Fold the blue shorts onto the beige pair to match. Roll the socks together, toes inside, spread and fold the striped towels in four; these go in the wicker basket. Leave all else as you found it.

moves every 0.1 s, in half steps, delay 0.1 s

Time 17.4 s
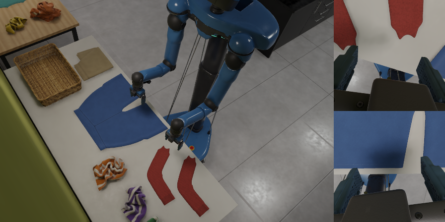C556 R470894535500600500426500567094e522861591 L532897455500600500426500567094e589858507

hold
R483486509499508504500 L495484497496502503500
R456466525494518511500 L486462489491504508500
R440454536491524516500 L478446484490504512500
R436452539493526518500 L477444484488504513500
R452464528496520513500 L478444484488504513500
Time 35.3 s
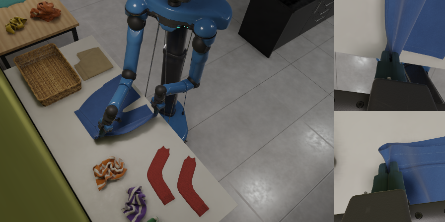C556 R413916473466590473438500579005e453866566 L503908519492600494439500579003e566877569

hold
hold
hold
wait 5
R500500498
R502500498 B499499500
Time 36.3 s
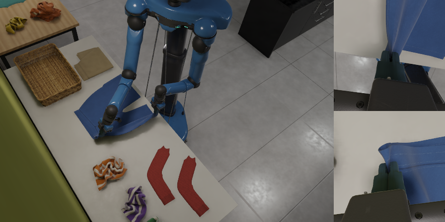C556 R413916473466590473438500579005e453866566 L503908519492600494439500579003e566877569

R503500495 B499497500
R505498495 B498496500
R507498493 B497495500
R508500490 B496494500
R512500487 B496492500
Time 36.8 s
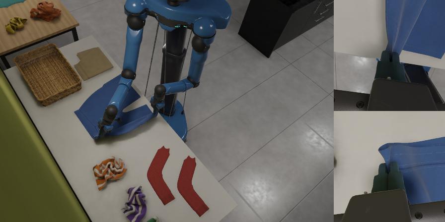C556 R413916473466590473438500579005e452865566 L502908521492600494439500579003e565877571

R513498483 B495491500
R513498481 B494490501
R513500483 B494490501
R515500483 B494489500
R518498478 B493488500
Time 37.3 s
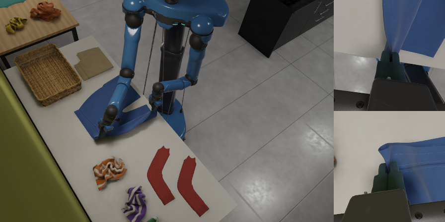C556 R413917473466590473438500579005e450863567 L498908525492600494438500579003e562877576

R518498478 B493487500
R518498478 B493487500
R518498476 B492486500
R520500476 B492486501
R520498476 B492486501
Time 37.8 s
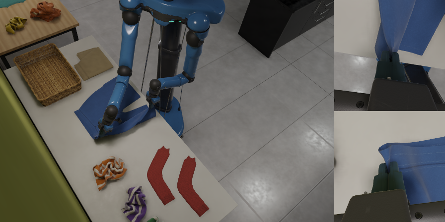C556 R413916473466590473438500579005e446860568 L493908532492600494438500579003e557877582

R520498476 B492486500
R520500476 B492486500
R520500476 B492486501
R518498476500502500500 B492486501
R518498476 B493487500
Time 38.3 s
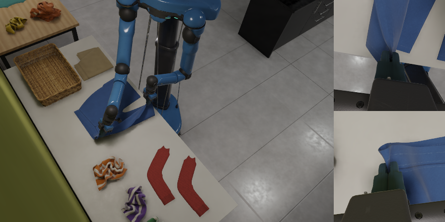C556 R413917473466590473438500579005e442854568 L488908539492600494438500579003e551877589

R518498478 B493488500
R519500480 B493488500
R517498480 B494489500
R515498483 B495490500
R513498483 B495490501
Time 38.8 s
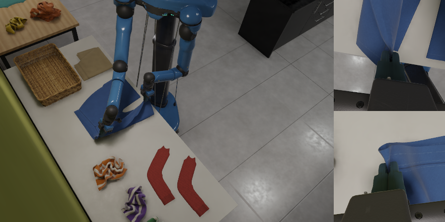C556 R413916473465590474439500579005e439848567 L483908545492600494438500579003e546877595

R511500486 B495491501
R508500488 B496493500
R508498490 B496495500
R509498492 B497495500
R507498495 B498496500
